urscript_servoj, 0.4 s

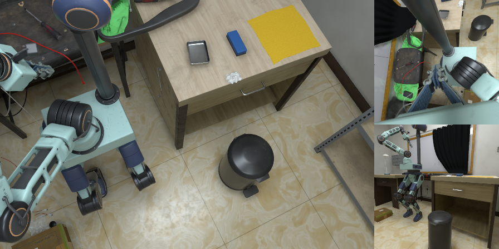R joints -144 -69 13 123 3 97 -134, -58 3 1211, -34 37 -87, 92 33 -22, 0. Torso joints 292. Camera 508 117 2010, -31 20 -93, 43 90 5
servoj([-2.5108, -1.1993, 0.2248, 2.1421, 0.0464, 1.6912, -2.3352])
rq_move(255)
set_torso([0.292])

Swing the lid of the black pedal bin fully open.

servoj([-2.4166, -1.2907, 0.1015, 2.1622, -0.0723, 1.6966, -2.2386])
